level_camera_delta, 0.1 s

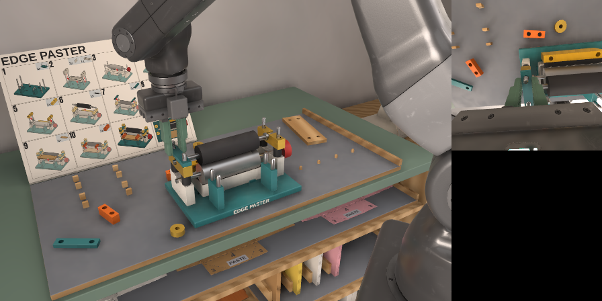R -111 368 700, 0 100 0, 89 0 46, 17. Base. Camera 1319, -2 48 88, 100 4 0

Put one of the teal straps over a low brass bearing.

R500500499500500500515
